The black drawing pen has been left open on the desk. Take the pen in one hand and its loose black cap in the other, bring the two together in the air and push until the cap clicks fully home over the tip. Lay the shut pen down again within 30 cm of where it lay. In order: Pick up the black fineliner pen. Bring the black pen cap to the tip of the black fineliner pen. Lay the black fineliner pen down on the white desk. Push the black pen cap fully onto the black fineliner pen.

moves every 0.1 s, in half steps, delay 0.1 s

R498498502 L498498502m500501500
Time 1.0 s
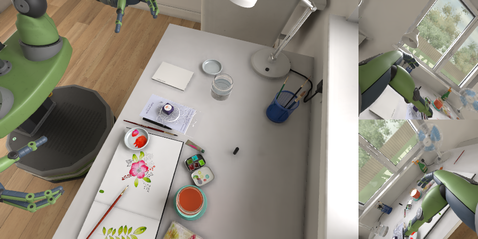C561 R424629290583531546548504412118t515472641i523610644m506610644e304548316 L462627415526516405408533480118t515527641i523390644m506390644e381552493

L498500498500500502500t500495502i500506500m500506500
L501500494501502506500t500489502i500512500m500512500
L505504485501506514500t500489502i500512500m500512500
L509506475504510523500t500492503i500512500m500512500
L511510463507512530500t500490500i500512500m500512500
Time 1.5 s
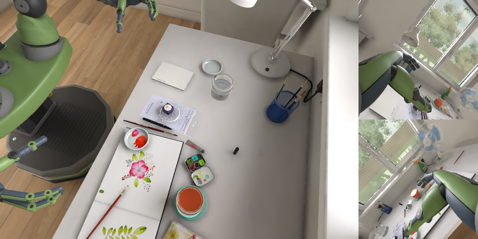C561 R424629291583531547548504412118t515472641i523610644m506610644e304548317 L462627414525517405406530481102t515517643i523401644m506401644e381552493

L512512455510514536500t500492499i500512500m500512500
L513514450511512541500i500512500m500512500
L514516448514510545500t500495500i500512500m500512500
L514516448516506546500t500492499i500512500m500512500
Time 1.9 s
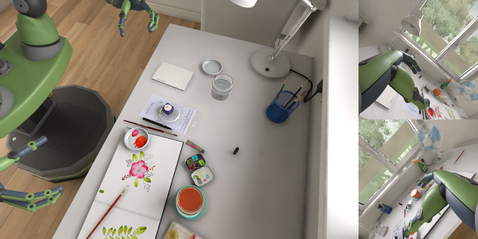C561 R424629290583531546548504412118t515472641i523610644m506610644e304548317 L464630407513525404401511489079t515510646i523416644m506416644e380551492

L512516447518502544500t500491500i500512500m500512500
L510516447521498542500t500493501i500512500m500512500
L508516445521496540500t500490501i500512500m500512500
L506518444523492539500t500490501i500512500m500512500
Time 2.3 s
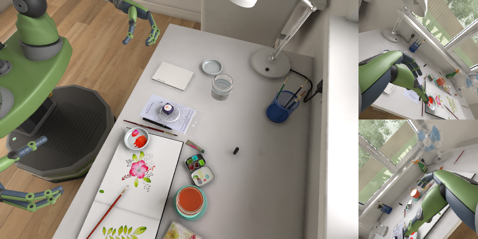C561 R424629290583531546548504412118t515472641i523610644m506610644e304548317 L466634398503536407401486492055t515502645i523432644m506432644e380550490

L506518444524486537500t500489501i500506500m500505500
L501516449523484533500t500488501i500505500m500505500
L498512457520486526500t500488501i500502500
L496508467517488519500t500488500m500502500
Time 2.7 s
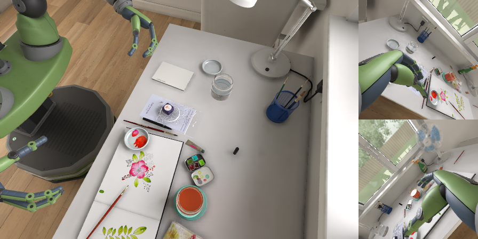C561 R424629290583531546547504412118t515472641i523610644m506610644e304548317 L467638389499548412407467483031t515488646i523442644m506442644e384550485

L497506471516488515500t499500500i500501500
L498510467518484515500t500493501i499506498m500503499
L496514457521478518500t500496500i500500499m500500499e507494438
L493516448525474519500t500497499i500498500m500499500e511496429
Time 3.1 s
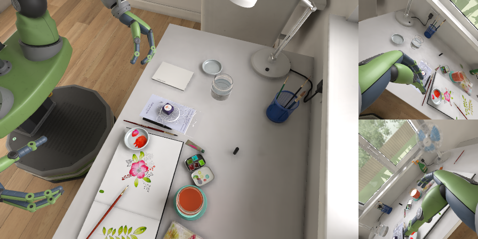C561 R424629290583531546548504412118t515472641i523610644m506610644e304548317 L467640383500556417413459472020t515480647i523446644m506445644e384549478

L492518444528468515500t500498499e514498421
L490518441526464511500t500497500i500502500m500501500e510500410
L488518441527462507500t500489500i499507497m500504498e507502404
L486518441526460505500t500499500i500499500m500500501e503506397
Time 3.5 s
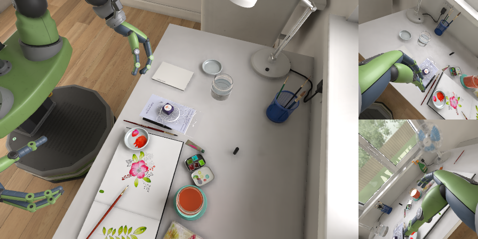C561 R424629290583531546547504412118t515472641i523610644m506610644e304548317 L466644375507568427424456452015t515475647i523445643m506444644e386548466

L482518442524460500500m500498501
L480520443523458496500t500505500i501496502m500498501
L478522443522458492500
L481524448522460492500
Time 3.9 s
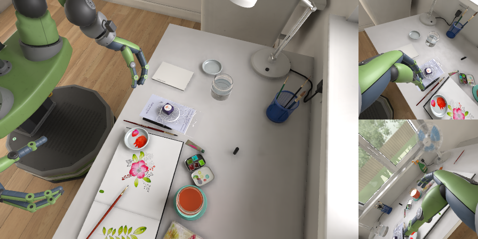C561 R424629290583531546547504412118t515472641i523610644m506610644e303548317 L465648365521577440438464431014t515473647i523444643m506444644e386550448

L484526452521466496500
R500498502 L493528460524474502500
L502532468528484513500
L511538474530490524500
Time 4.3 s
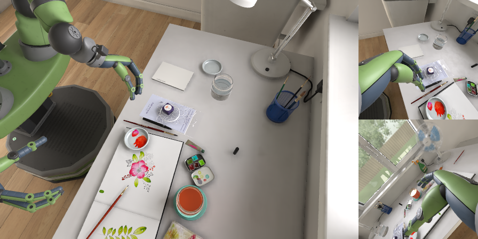C561 R424629290583531546547504412118t515472641i523610644m506610644e303548317 L463653358535583457453475415015t515474647i523444644m506444644e386554430

L516542479531496530500
L520544479532498534500
L520544481532500536500
L522544482532500534500
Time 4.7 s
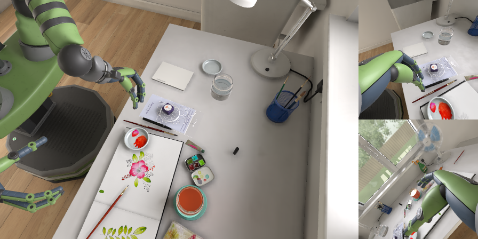C561 R424629290583531546547504412118t515472641i523610644m506610644e304548317 L465660354523594474460485410015t515474647i523444644m506444644e394564418

L519540483529502532500
L515534486524502527500
L510524492517500519500
L507516497510500512500
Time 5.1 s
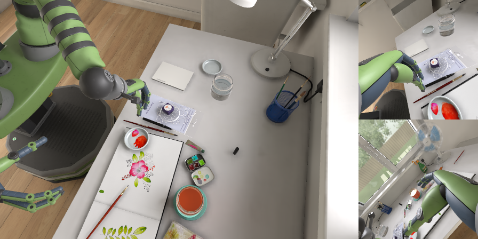C561 R424629290583531546547504412118t515472641i523610644m506610644e303548317 L467667352504600492462494408015t515474647i523444644m506444644e403578408

L502506498
hold
hold
hold
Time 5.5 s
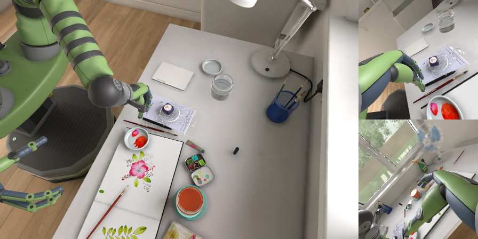C561 R424629290583531547548504412118t515472641i523610644m506610644e303548317 L468670352499600496462496408015t515474647i523444644m506444644e405582405

hold
hold
L499496504
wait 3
L504506503
L510516502
L520532502e511526484
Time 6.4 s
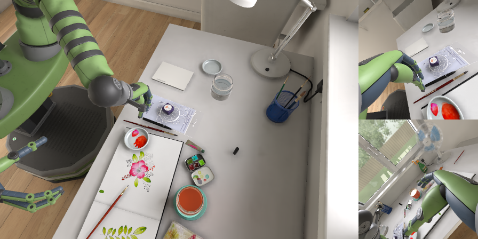C561 R424629290583531547548504412118t515472641i523610644m506610644e303548317 L468669352499600496462496408015t515474647i523444644m506444644e405582405

L524542500502500500500
L522548500
L516548501500500500500
L508540501
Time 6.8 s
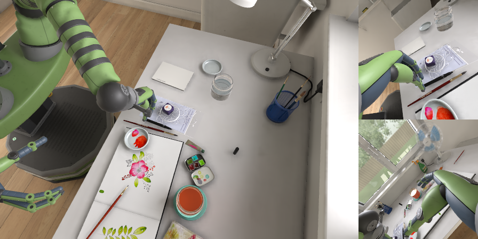C561 R424629290583531546548505412118t515472641i523610644m506610644e303548317 L471676352498600497462497408015t515474647i523444644m506444644e407587402

L502530502
L500520502
L500514502
hold
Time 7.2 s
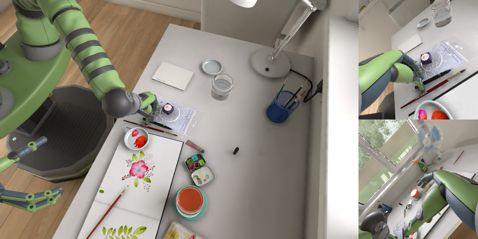C561 R424629290583531547548504412118t515472641i523610644m506610644e303548317 L472682352498600497462496408015t515474647i523444644m506444644e409590401

hold
Lt501492500i500501501m500501500
Lt502487500i500502500
Li499503500
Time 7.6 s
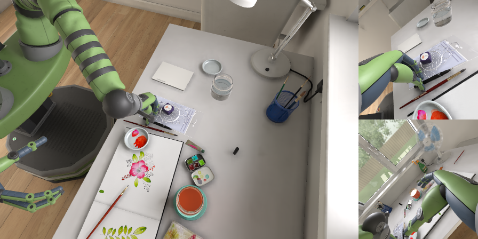C561 R424629290583531547548504412118t515472641i523610644m506610644e303548317 L473682352499600496462496408013t515473647i523445644m506444644e409590401

hold
Lm500502499
Li500501500m500503499
Lm500504499
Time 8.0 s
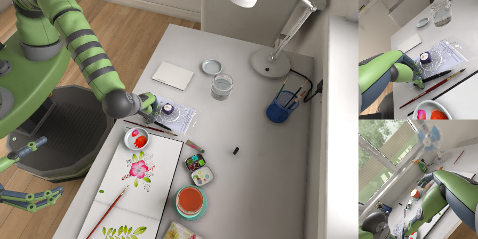C561 R424629290583531547548504412118t515472641i523610644m506610644e303548317 L472682351499600496462496408007t516467647i523446644m506444644e409590401

Lm500505498
hold
Lm500505498
hold
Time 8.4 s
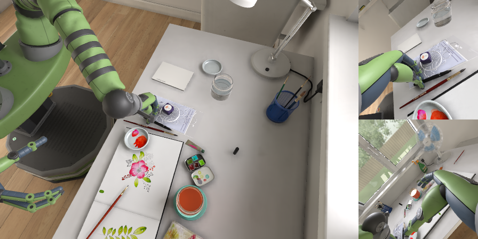C561 R424629290583531547548504412118t515472641i523610644m506610644e303548317 L472682351499600496462496408007t516468647i523446644m506445644e409590401

hold
R508498503500496502500t500505502i500495500m500494500 L499500504
R519500508497492504500t500511502i500489500m500489500 L499494504
R543504512495484505500t500512502i500488500m500488500 L499484504
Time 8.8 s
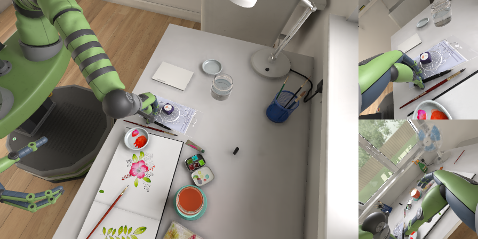C561 R424629290582531547548505413117t515475642i523607644m506607644e304548317 L472682351499600496462496408007t516468647i523446644m506446644e409590401

R562506517492478509500t500508503i500488500m500488500 L499468504500502500500m500499500
R586510522490470512500t500510500i500488500m500488500 L501448504500506498500m499498500
R601510526485466516500i500488500m500488500 L505432507503512494500m499498500
R611510528481464517500t500505498i500488500m500488500 L508422512506518491500t500495500e475458516
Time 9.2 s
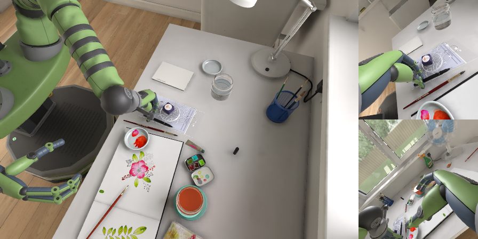C561 R435631293574538556560504420086t515490645i523590644m506591644e310550311 L473677352499600497460497408007t517466647i523445645m506444644e409588402

R614510531476466518500t500506500i500488500m500488500 L511420518506524489500m500502499e472450521
R616510533473470515500i500488500m500488500 L515428529506530487500m501504499e470444529
R616512535469474515500t500509500i500488500m500488500 L519440538509534485500
R616512535465478512500t500507501i500488500m500488500 L524454545509538483500
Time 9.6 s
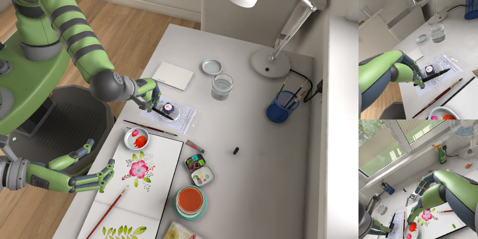C561 R453634299557552563574501433064t515496644i523575644m506575644e323555303 L475665355505600500448503415007t516466647i523445645m506444644e404580406

R616510535461480511500t500510501i500488500m500488500 L526464549509540481500
R615510537460482509500t500511501i500495500m500495500 L527470554509542481500
R615510539458484507500t500511501i500495500m500495500 L525472553509542481500
R613510541457488504500t500512501 L524472555509542481500
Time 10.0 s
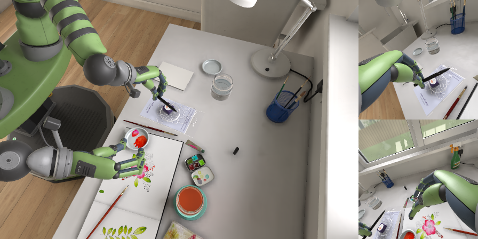C561 R472638304545569557582493443040t515508646i523563644m506563644e339560301 L480659363515599503430513430007t516466647i523445645m507445644e400571414

R611510540455490502500t500512501 L525472553509542481500
R609510540456492498500t500506501i499495499m500497499 L524472555509542481500
R605512539456492496500t500501500i500500499m500499500 L526472556509542481500
R603512539454494494500 L526472556509542483500
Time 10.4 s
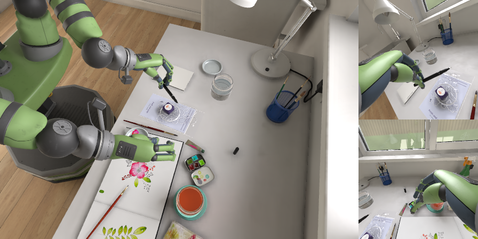C561 R490641310541581541585481452025t515519647i523558644m506559643e356562310 L486654372527596504417525449007t516466647i523445645m507445644e396563423

R600514541455494492500t500507500i500497499m500498499 L526472556509542483500e480466555
R598514540455492488500t500501500i500501501m500501500 L526474556509540481500
R597514538456492486500t500501500i500501501m500501500 L524474555509542481500
R593514535456492484500t500500499 L524474555509542481500
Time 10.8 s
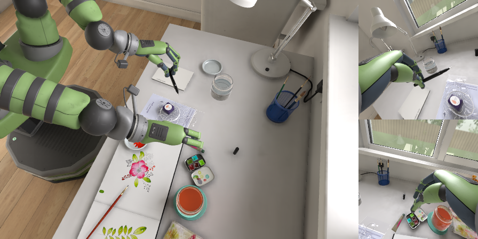C561 R508644315544587521586466463022t515521647i523558643m506559643e371567320 L491650381537593501411536472007t516466647i523445645m507445644e393556433

R591516537458492484500 L524474555509542481500
R589516535460490485500t500501500 L526474556509542481500
R586520532462488485500 L526474556509542481500
R583526523469490490500 L526474556509542483500
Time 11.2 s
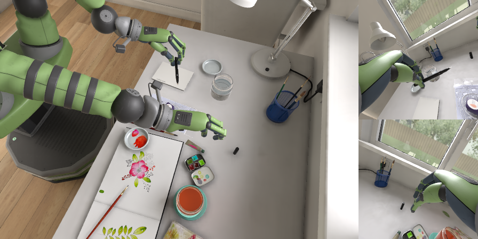C561 R523646320551586503584451477022t515522647i523560644m506560643e383576325 L496646390546589496411546496007t516466647i523445645m507445644e391552444

R579536514476492496500 L524474555509540483500
R576546506487496504500 L523474551509538483500
R572554497492498509500 L520478544509534485500
R566554496497498514500 L516482533506526489500
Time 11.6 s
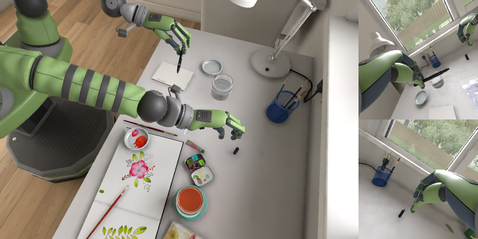C561 R537653321552585494585448487023t515522647i523560644m506560643e394588332 L501641398553584490418554519007t516466647i523445645m507445644e391551457

R560546497499498514500 L510488524503518492500
R545534500500498510500 L504492513
R530524503501500508500 L501494506500506498500
R514514503
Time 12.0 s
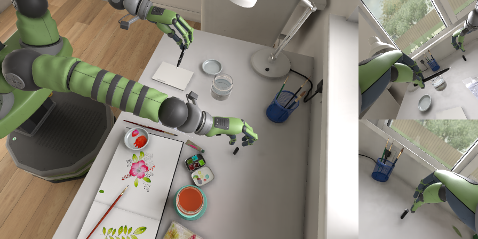C561 R546661320545589494589455489023t515522647i523560644m506560643e405608344 L503640402555582486423557528007t516466647i523445645m507445644e392551464

R506506501 L498496500
hold
hold
R496498499 L498498500
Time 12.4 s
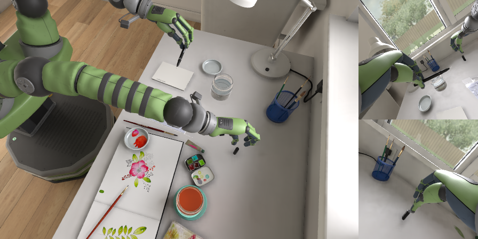C561 R548663321543590494589456488023t515522647i523560644m506560643e408615345 L503639402555582485423557529007t516466647i523445645m507445644e392551465

hold
hold
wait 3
R494496499 L496498497
hold
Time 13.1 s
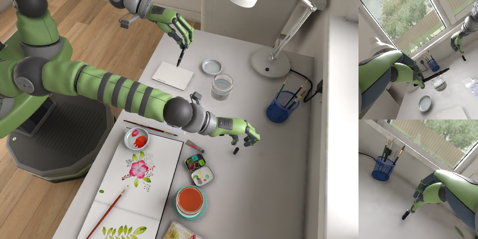C561 R548663321543590494589456488023t515522647i523560644m506560643e408615345 L503639402555582485423557529007t516466647i523445645m507445644e392551465

hold
L498496498
hold
hold
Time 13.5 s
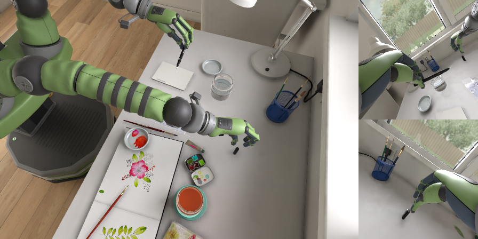C561 R548663321543590494589456488023t515522647i523560644m506560643e407614345 L503639402555582485423557529007t516466647i523445645m507445644e392551465

L498498500
R496502499
R496510497
R498526498
R501544496
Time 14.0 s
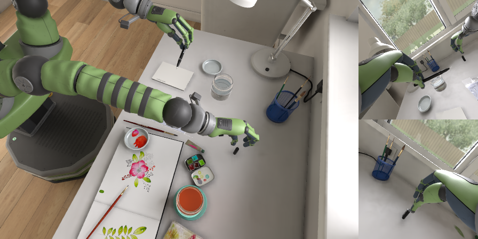C561 R547664320543590494589456488023t515522647i523560644m506560643e407614345 L503639402555582485423557529007t516466647i523445645m507445644e392551465

R501556496
R501558496
R499548496
R498538500
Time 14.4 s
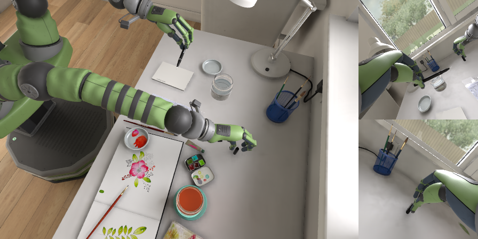C561 R548673320543590494589456488023t515522647i523560644m506560643e408618343 L503639402555582485423557529007t516466647i523445645m507445644e392551465

R496528501
R496518499
R496510499
hold
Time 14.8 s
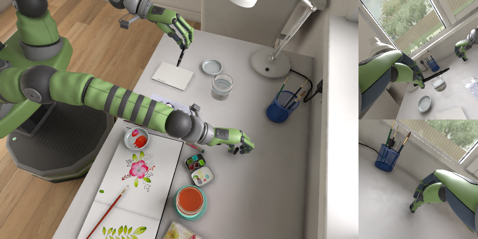C561 R548678320543590494589456488023t515522647i523560644m506560643e409620343 L503639402555582485423557529007t516466647i523445645m507445644e392551465

hold
hold
Rt500506500i501497501m500497501
Rt501508500
Rt501508500m500497501
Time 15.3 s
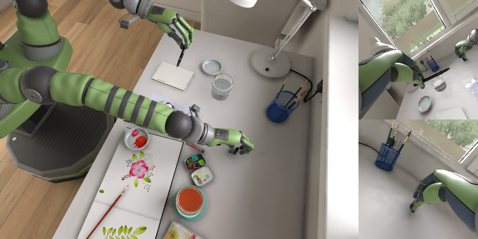C561 R548678320543590494589456488019t515525647i524558645m506558644e409621342 L503639402555582485423557529007t516466647i523445645m507445644e392551465

Rt501507500i500496500m500497501
Rt501506499i499496499m500497500
Rt501505499i499495499m500496500
Rt501505499i499496499m500496499
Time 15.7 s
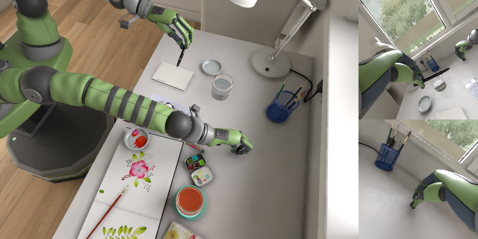C561 R548678320543590494589456488007t517532646i524554645m506555645e409621342 L503639402555582485423557529007t516466647i523445645m507445644e392551465

Rt501508499i499495498m501496499
Rt501509499i499494498m501495499
Rt501510500
Rt501511500
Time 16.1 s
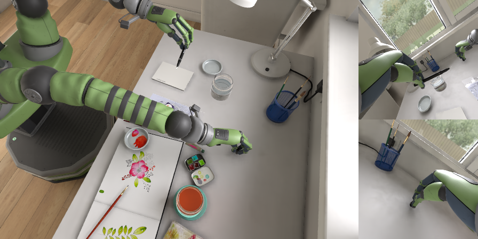C561 R548678320543590494589456488004t517534646i523554645m507553646e409621342 L503639402555582485423557529007t516466647i523445645m507445644e392551465

Rt501512499i499494497
hold
hold
R498494500
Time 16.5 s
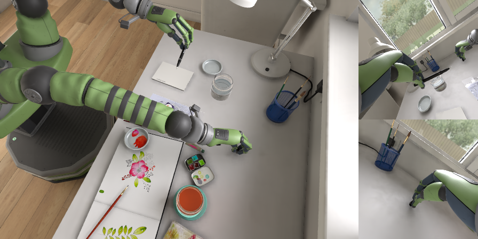C561 R548678320543590494589456488003t517535646i524554644m507553646e409621342 L503639402555582485423557529007t516466647i523445645m507445644e392551465

R496488499
R494476499502500500500
R492462501504500501500
R484446501509504504500
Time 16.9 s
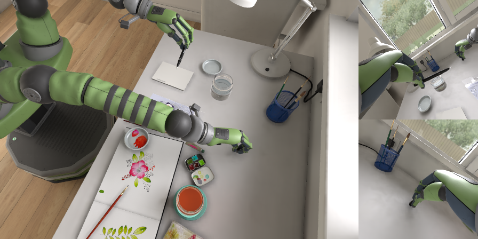C561 R548676320543590494589456488003t517535646i524554644m507554646e409620342 L503639402555582485423557529007t516466647i523445645m507445644e392551465

R473432501513506506500
R461422501521510510500
R451420499526514511500
R443434498534518514500
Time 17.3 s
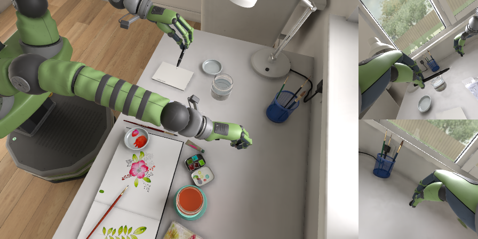C561 R544666320540592500590461481003t517535646i524554644m507554646e407612344 L503639402555582485423557529007t516466647i523445645m507445644e392551465

R438448493538520515500
R435462490540520517500
R433470486540520517500
R433474488539520519500
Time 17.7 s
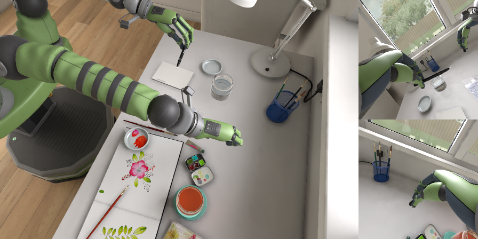C561 R534657320533593516590475464003t517535646i524554644m507554646e402599345 L503639402555582485423557529007t516466647i523445645m507445644e392551465

R431476487541520520500
R431478487541520518500
R431478487541522518500
R431478487540522517500e477462492
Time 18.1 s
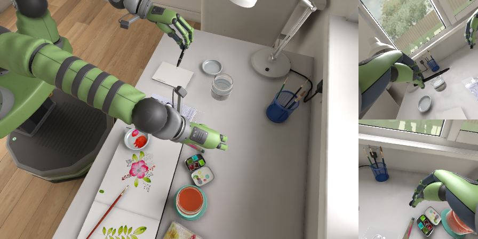C561 R522654319526590535586494450003t517536646i524554644m507553646e397590344 L503639402555582485423557529007t516466647i523445645m507445644e392551465

R431478487539520519500
R431480487541520518500
R431480487541520518500
R429480487541522518500 L495498493
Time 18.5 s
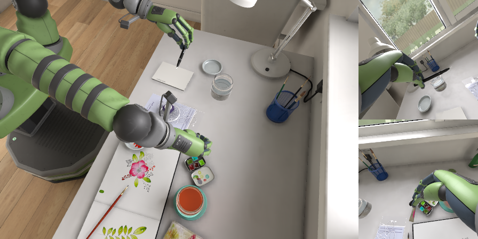C561 R511650318523582552579516441003t517536646i524554644m507553646e392583342 L503639402555582485423557529007t516466647i523445645m507445644e392551465

R431480487541520520500 L493498484
R429482487541520520500 L487500469
R429482487541520520500 L484500456
R429480489541520518500 L476502441
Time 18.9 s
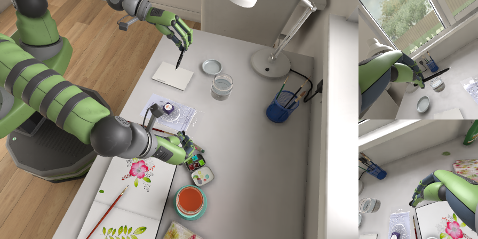C561 R500646317522570568568538438003t517536646i524554644m507553646e387577338 L502639399555582485423557529007t516466647i523445645m507445644e392551464

R428482491540520517500e471474480 L472502428500500498500
R428482491540520517500e471474480 L471504424
R430482491540520517500e471476480 L470504419
R432482494541520518500 L470504419
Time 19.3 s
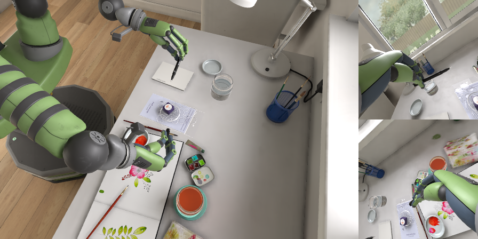C561 R488643316524555580556559442003t517536646i524554644m507553646e381571334 L498640387556582486423557529007t516466647i523445645m507445644e392551457

R436486496540520517500 L470502419
R448490509538518517500 L474502428
R463498524534516516500 L477502439
R486506544530514514500 L482502454
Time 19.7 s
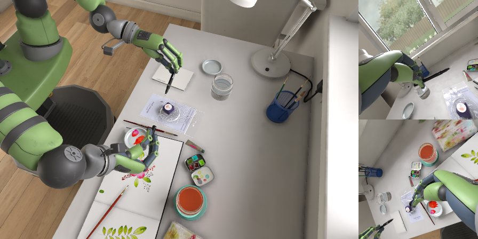C561 R479640316530539587543576452003t517536646i524554644m507553646e375567331 L494641374556582486423557529007t516466647i523445645m507445644e392552448

R503512560526512511500 L487500469
R514516566523510510500 L493498484
R517516562519510509500
R513512549513508506500
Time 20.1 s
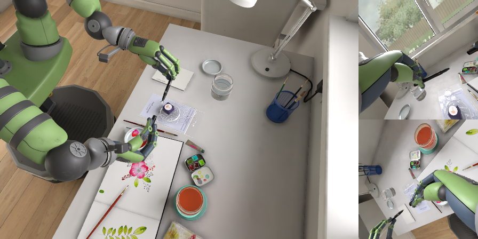C561 R479642325534527590535585461003t517536646i524554644m507553646e375567332 L492641369556582486423557529007t516466647i523445645m507445644e391553443

R510508536509506504500e511504516
hold
R501502508
hold
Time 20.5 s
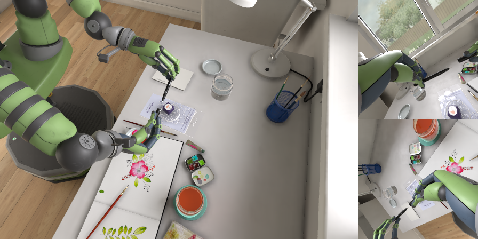C561 R481643331536523590531588465003t517536646i524554644m507553646e376567334 L492641369556582486423557529007t516466647i523445645m507445644e391553443

hold
hold
hold
hold
R499496504
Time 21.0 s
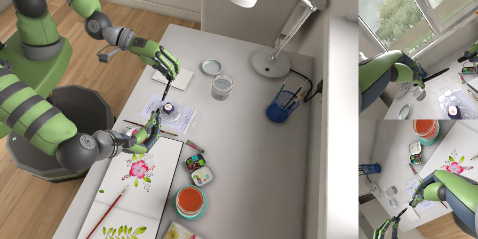C561 R481643331536523590531588465003t517536646i524554644m507553646e377567334 L492641369556582486423557529007t516466647i523445645m507445644e391553443

hold
hold
hold
L498498502
hold
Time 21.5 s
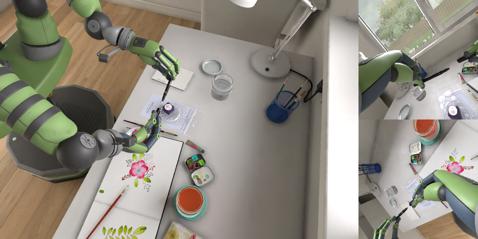C561 R481643331536523590531588465003t517536646i524554644m507553646e377567335 L492641369556582486423557529007t516466647i523445645m507445644e391553443

hold
R501500506498496500500 L502498502498502502500
R504500511498494500500 L506498503494504501500
R506500513496492501500
R507500516496492501500
R505498515
